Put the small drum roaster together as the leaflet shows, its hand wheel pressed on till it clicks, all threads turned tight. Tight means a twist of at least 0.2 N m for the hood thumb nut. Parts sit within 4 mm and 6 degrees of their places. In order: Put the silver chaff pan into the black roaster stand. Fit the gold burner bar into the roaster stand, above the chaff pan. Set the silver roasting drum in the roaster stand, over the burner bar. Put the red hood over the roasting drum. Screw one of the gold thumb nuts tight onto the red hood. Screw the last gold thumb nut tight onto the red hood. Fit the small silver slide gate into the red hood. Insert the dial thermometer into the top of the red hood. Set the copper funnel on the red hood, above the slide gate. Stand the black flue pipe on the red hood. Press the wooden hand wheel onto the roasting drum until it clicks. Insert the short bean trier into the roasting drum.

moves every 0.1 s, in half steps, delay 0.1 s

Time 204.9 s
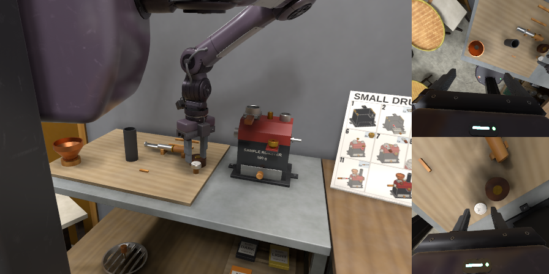C521 R496598448500600500575500566047e545484413 L399526456500600500600500493110e347440404

R500526498
R499514498
R500502498
hold
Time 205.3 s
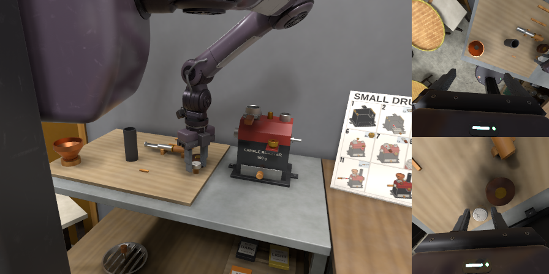C521 R496604448500600500575500567047e543487414 L399526456500600500600500493110e347440404

R500498498500500500460
R500498498500500500460
R500498498500500500460
hold
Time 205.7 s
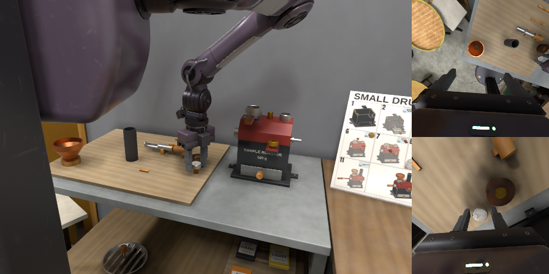C521 R496604448500600500575500567043e543487414 L399526456500600500600500493110e347440404

R500498498500500500464
hold
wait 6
R500470498
R502438499
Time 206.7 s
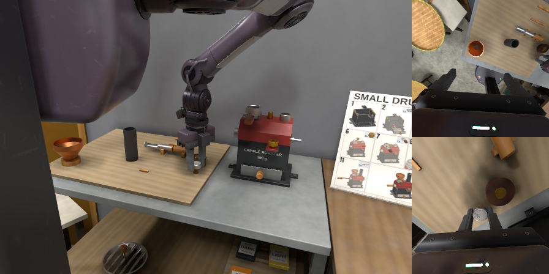C521 R496603448500600500574501567031e543487414 L399526456500600500600500493110e347440404

R512418501
R523408499
R531400501
R536396504
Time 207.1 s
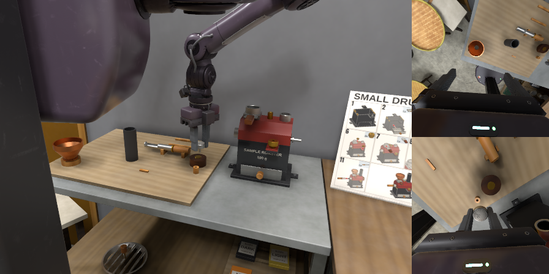C521 R500584448499600500574500567031e549478409 L399526456500600500600500493110e347440404

R540396505e524450469
R538394503e520448468
R540396503
R546402505
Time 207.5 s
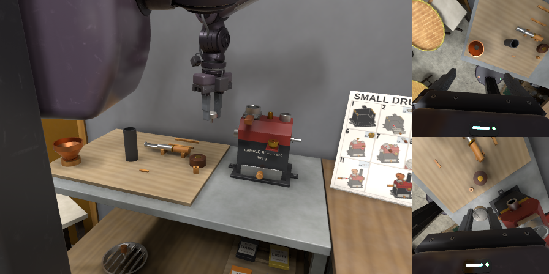C521 R508561450499600500574500567031e556467400 L399526456500600500600500493110e347439404

R568434508
R596470512
R610492513
R611498516e516504475
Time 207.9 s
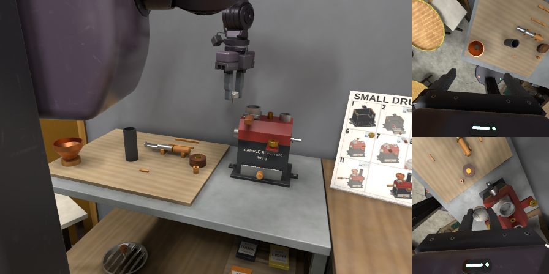C521 R526549452499600500575501567031e562463391 L399526456500600500600500494110e347439404

R610500513e510502482
R600502513e507504489
R568520508
R534534504
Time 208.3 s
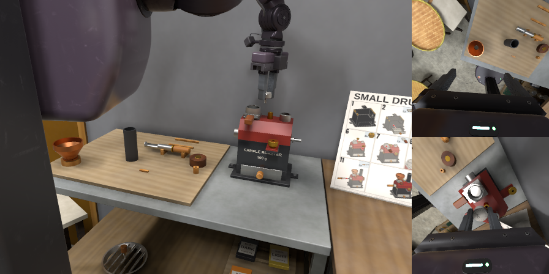C521 R549550456499600500575501567031e566464386 L399526456500600500600500493110e347440404

R513526499
hold
R497498497
hold
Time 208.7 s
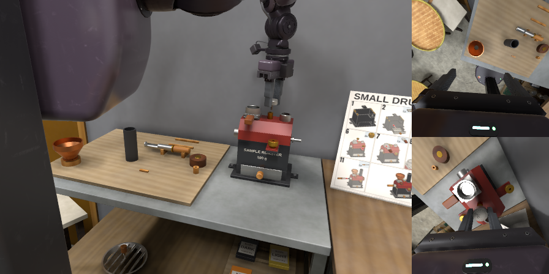C521 R552555456499600500575500567031e566466386 L399526456500600500600500493110e347440404

hold
hold
R497498497
hold
R497496497
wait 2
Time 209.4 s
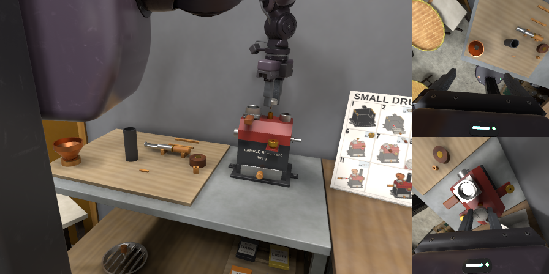C521 R552554456499600500575501567031e566466386 L399526456500600500600500493110e347440404

hold
R498500500
R498502500
R499504498
R499506498
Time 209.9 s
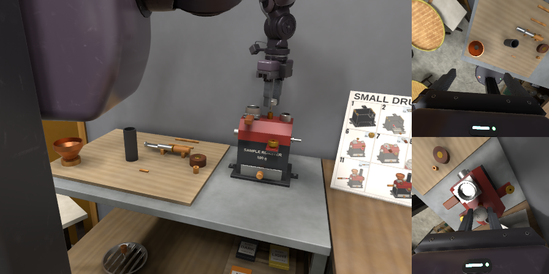C521 R551555456499600500574501567031e566466386 L399526456500600500600500493110e347440404

R499508498
R499508498
R499506498
R499506498
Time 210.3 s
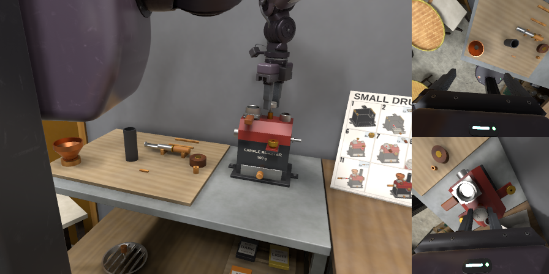C521 R551557456499600500574501567031e566467386 L399526456500600500600500493110e347440404

R499508498
R497508497
R497506497
R499506498
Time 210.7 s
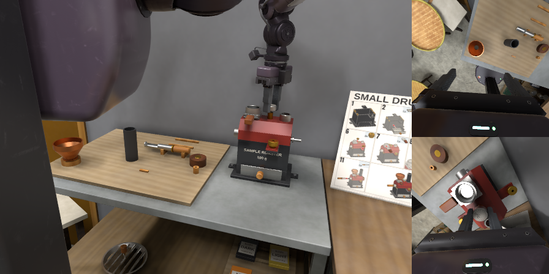C521 R551559456499600500575501567031e566467387 L399526456500600500600500493110e347440404

R499506498
R499506498
R499504498
R499502498
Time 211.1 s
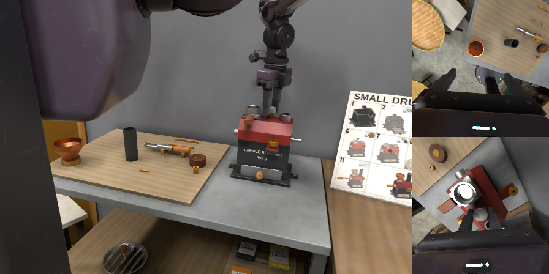C521 R551561456499600500574501567031e566468387 L399526456500600500600500493110e347440404

hold
hold
R499498498500502500514
hold
hold
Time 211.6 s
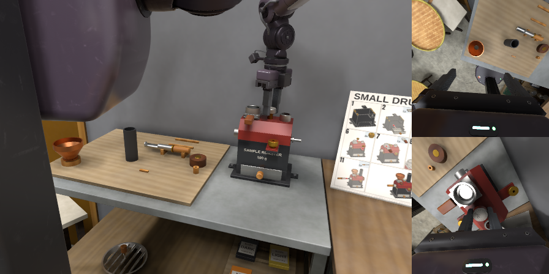C521 R551561456499600500575501566031e566468387 L399526456500600500600500493110e347440404

hold
hold
hold
R495482497
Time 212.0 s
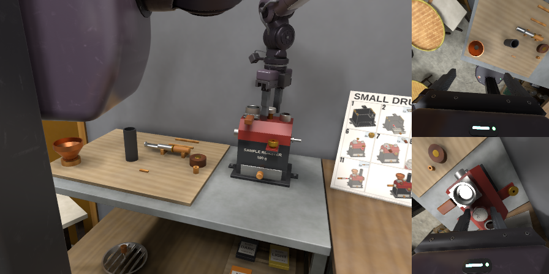C521 R551561456499600500575501566045e566468387 L399526456500600500600500493110e347440404

R490454498500498500500
R465444502501494504540
R423456505502486509540
R394472506501482513540e479482528
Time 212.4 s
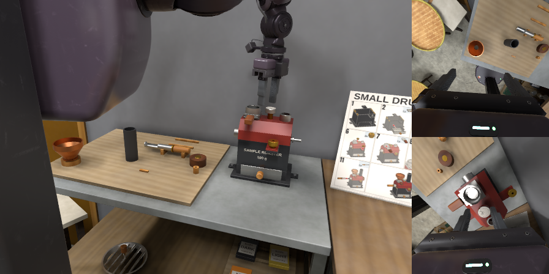C521 R546553457497600500573502569046e566466386 L399526456500600500600500493110e347440404

R381480507501480515540
R377482508501478515539
R377486506503478515500
R379488507503480515500
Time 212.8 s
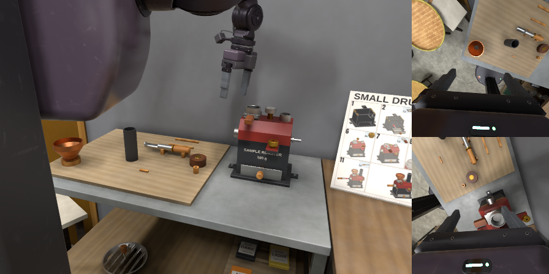C521 R516548459485599500558509581106e560463394 L399526456500600500600500494110e347440404

R381492507503480515500
R379496509505480515500e461498544
R379498507507480516500
R379496507507480516500
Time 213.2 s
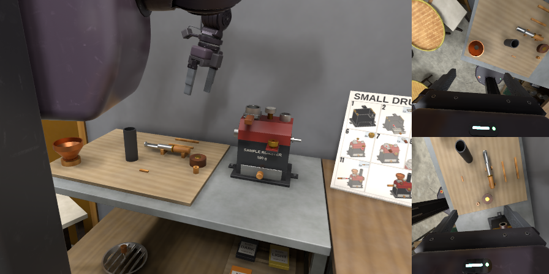C521 R493547461476597500546512588106e554463401 L399526456500600500600500493110e347440404

R381496509507480516500
R383504510507480516500
R383518508509480516500
R391536508509480516500
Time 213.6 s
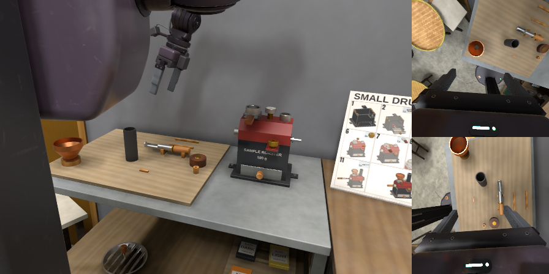C521 R466548463465593499530512595106e544465411 L399526456500600500600500493110e347440404

R404558506510480517500
R412572506510482517500e451546534
R415576505511482515500
R417576505511482515500
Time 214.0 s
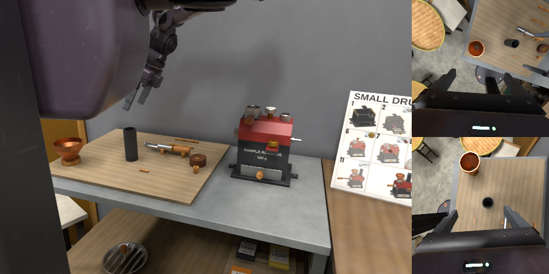C521 R444562465454589499514508599106e533474419 L399526456500600500600500493110e347439404

R417578505511484515500
R425568505511486515500
R442556503510488511500
R465536502506492508500
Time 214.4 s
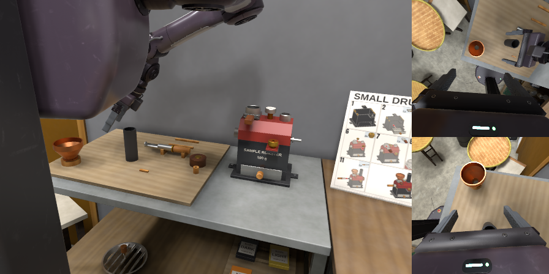C521 R425578466444583498501502600106e520486424 L398526456500600500600500493110e347439404

R487514501
hold
hold
hold
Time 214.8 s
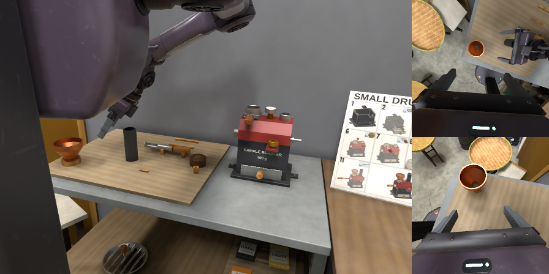C521 R422581467442582499498500600106e516490425 L399526456500600500600500493110e347439404

hold
hold
R507500497
hold
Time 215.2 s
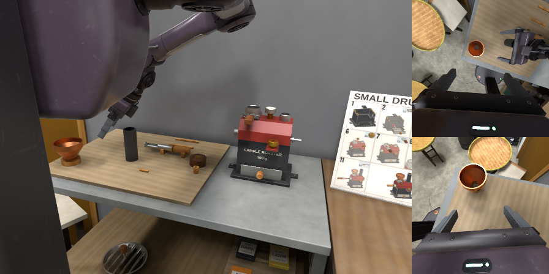C521 R422581467443582499498500600106e516490425 L398526456500600500600500493110e347439404

hold
R502498499
hold
hold
B499506500
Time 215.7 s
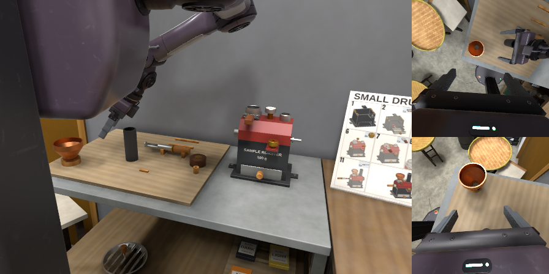C521 R423581467443582499498500600106e517490424 L398526456500600500600500493110e347439404

B496518500
B493531501
B491541501
B490545501
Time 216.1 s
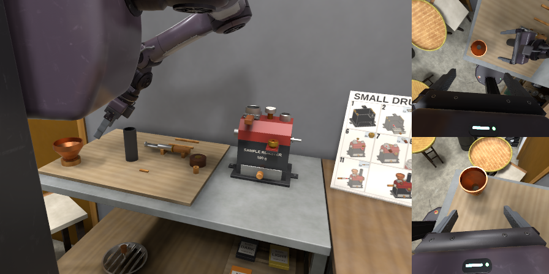C521 R417581466442581499498500600106e509490423 L393526455499600500600501493110e339439403

B490543501
B492535501
B495523501
hold
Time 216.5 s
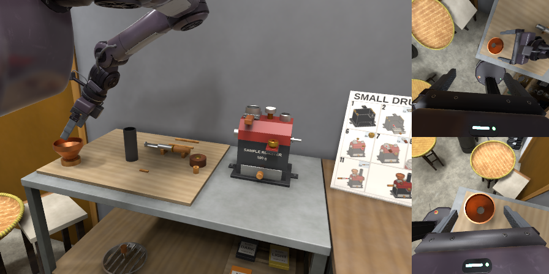C521 R394581462443582498498500600106e490490421 L370526452501600500600499494110e320439400

hold
hold
hold
hold
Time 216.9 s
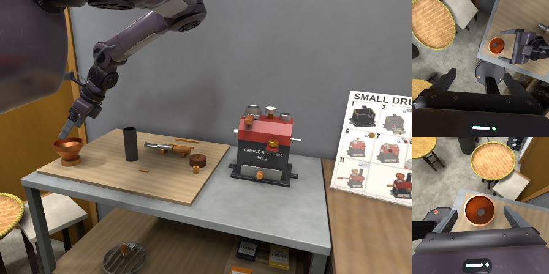C521 R396581463442582498498500600106e489490420 L371526452500600500600500494110e319439400

hold
hold
hold
hold
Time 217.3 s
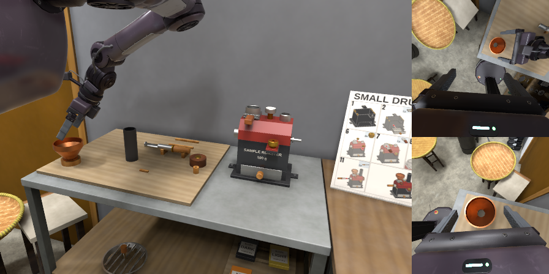C521 R393581462443582498498500600106e488490421 L369526452500600500600500494110e318439399

hold
R497518495
R489540493
R489546493
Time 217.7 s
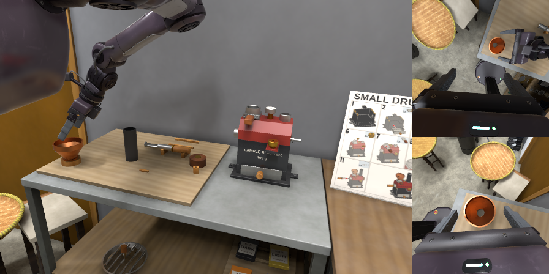C521 R394583463442582499498500600106e487491420 L370526452500600500600500494110e318439399

R491542496
R495534497
R497524497
R500512498 L503498497
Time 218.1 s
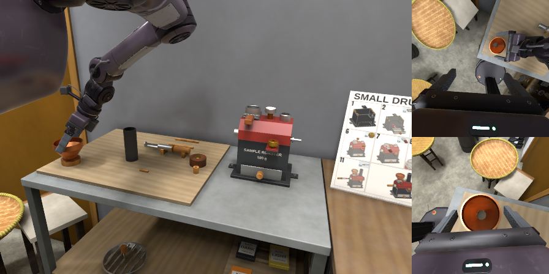C521 R391593462443582498498501600106e483497420 L369526452500600500600500494110e318439399

hold
hold
R501498496502500500460
R500498498500500500460
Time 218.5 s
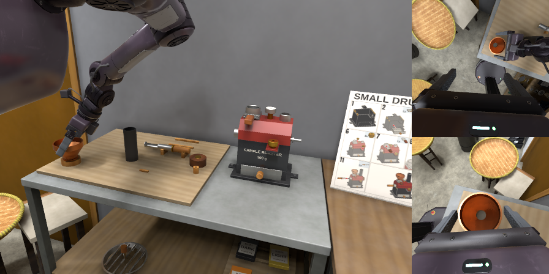C521 R391594462443582498498500600106e482498420 L370526452500600500600500494110e318439399

R502498499500500500460
hold
hold
R501498496500500500460
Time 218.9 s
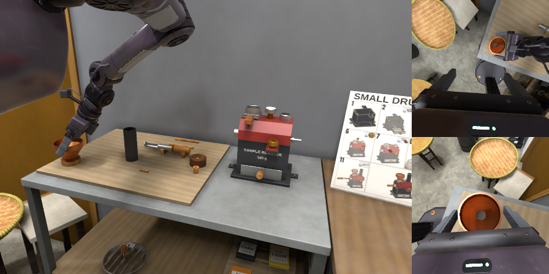C521 R391594462443582499498500600097e482498420 L370526452500600500600500494110e318439399

R503498497500500500490
R503498497500500500490
R502498499500500500490
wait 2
R501498496
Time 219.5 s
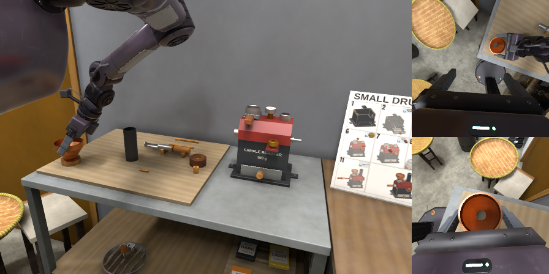C521 R391594462443582499498500600089e482498420 L370526452500600500600500494110e318439399

hold
hold
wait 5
R503466497
R512434493499506498500
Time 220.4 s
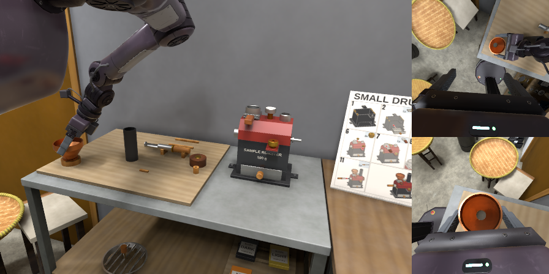C521 R391594462443582498498500600089e482498420 L370526452500600500600500494110e318439399

R547430484494522492500
R583442470489538487500
R605452465487546485500
R614458461486552482500
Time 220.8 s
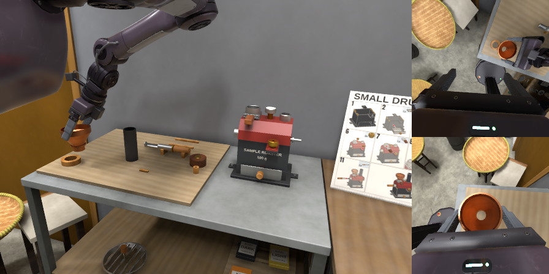C521 R403580458449586505519505598089e495489419 L369526452500600500600500494110e318439399

R616460459484554480500
R616460461484554480500
R616460468488554481500e561464459 Le507500506
R621460475490556481500e555464457
